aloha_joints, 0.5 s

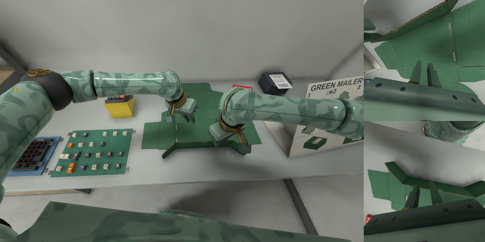R joints 80 34 -91 117 103 -105 84, 395 -108 100, 5 -1 -100, -56 83 -3, 26. L joints 83 24 -96 90 102 -66 61, 493 9 84, 5 -39 -92, 40 85 -34, 16. Torso joints 333. Base. Head 6 54. Camera 141 8 560, 58 6 -81, 11 -99 0
[1.454, 0.413, -1.676, 1.571, 1.782, -1.157, 1.056, 0.15, 1.398, 0.587, -1.594, 2.047, 1.795, -1.839, 1.464, 0.24, 0.333, 0.000, 0.000, 0.000, 0.105, 0.944]

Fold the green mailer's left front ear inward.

[1.593, 0.522, -1.801, 1.959, 1.823, -1.443, 0.939, 0.18, 1.331, 0.642, -1.522, 2.056, 1.753, -1.880, 0.741, 0.33, 0.333, 0.000, 0.000, 0.000, 0.105, 0.944]
